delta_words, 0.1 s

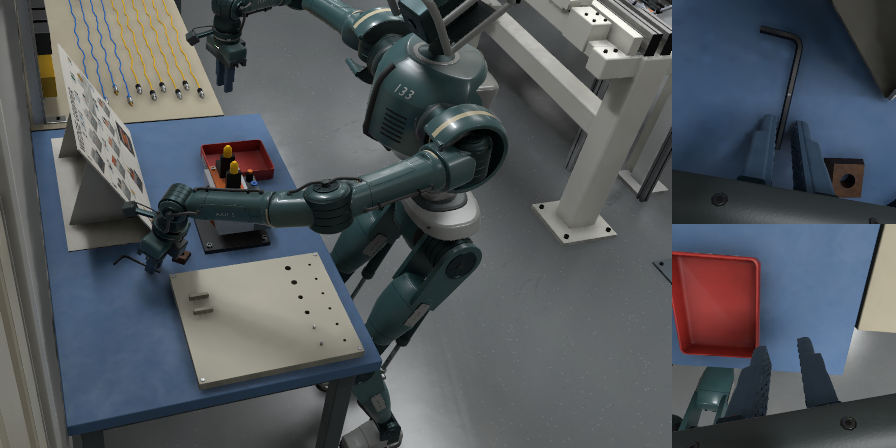R -142 991 1643, 0 100 0, -61 0 79, 25. L -231 1158 1162, -26 96 13, 43 0 90, 15. Base. Camera 1155, 9 65 76, 99 -13 0

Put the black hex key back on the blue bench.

R right 0 L right 4 up 13 near 3 tipnear 1 tipright 1 open 1 B500500500
